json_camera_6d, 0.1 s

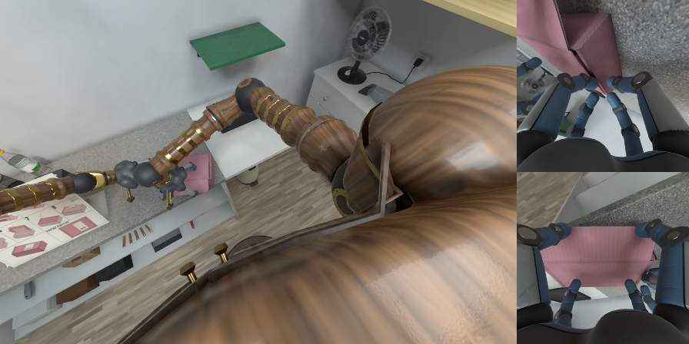R -366 48 830, -5 14 99, -79 -61 4, 145, tips 0 -83 179, 83 1 180, 0 82 179, -82 0 179. L -503 -11 865, 54 -18 82, -45 76 46, 28, tips 0 24 179, 22 -3 178, 0 -24 179, -24 0 179. Base. Camera 848, 0 -47 -88
{"right": {"position": [-0.366, 0.048, 0.830], "rotation": [-0.611, 0.778, -0.146, -0.789, -0.612, 0.045], "gripper": 0.145, "thumb": [0.000, -0.083, 0.179], "index": [0.083, 0.001, 0.180], "middle": [0.000, 0.082, 0.179], "ring": [-0.082, 0.000, 0.179]}, "left": {"position": [-0.503, -0.011, 0.865], "rotation": [0.710, 0.623, -0.329, -0.454, 0.762, 0.462], "gripper": 0.028, "thumb": [0.000, 0.024, 0.179], "index": [0.022, -0.003, 0.178], "middle": [0.000, -0.024, 0.179], "ring": [-0.024, 0.000, 0.179]}, "base": [0.000, 0.000, 0.000]}

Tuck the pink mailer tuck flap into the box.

{"right": {"position": [-0.365, 0.059, 0.821], "rotation": [-0.611, 0.779, -0.141, -0.790, -0.611, 0.046], "gripper": 0.146, "thumb": [0.000, -0.083, 0.179], "index": [0.083, 0.001, 0.180], "middle": [0.000, 0.083, 0.179], "ring": [-0.083, 0.000, 0.179]}, "left": {"position": [-0.504, -0.009, 0.868], "rotation": [0.711, 0.625, -0.323, -0.461, 0.761, 0.458], "gripper": 0.028, "thumb": [0.000, 0.024, 0.179], "index": [0.028, 0.011, 0.181], "middle": [0.000, -0.024, 0.179], "ring": [-0.024, 0.000, 0.179]}, "base": [0.000, 0.000, 0.000]}
